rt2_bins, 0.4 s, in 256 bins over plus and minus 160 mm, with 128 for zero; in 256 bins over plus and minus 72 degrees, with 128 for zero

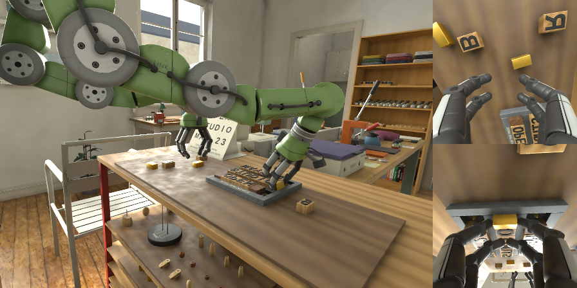R 582 -193 49, -5 44 -90, -100 -10 0, 39, tips 18 -27 146, 18 28 147, -18 9 141, -18 -8 141. L 489 98 75, -1 -3 -100, 99 -14 0, 45, tips 18 31 147, 18 -31 147, -18 -31 146, -18 31 146. Base. Camera 42 -614 285, 60 78 -20, 80 -60 3

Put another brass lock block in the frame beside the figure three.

0 127 132 145 127 128 128 165 129 126 128 128 129 128 128 141 132 128 114 132 93 154 126 123 128 88 162 128 128 128 128 128 128 128 128 128 128 128 128 128 128 128
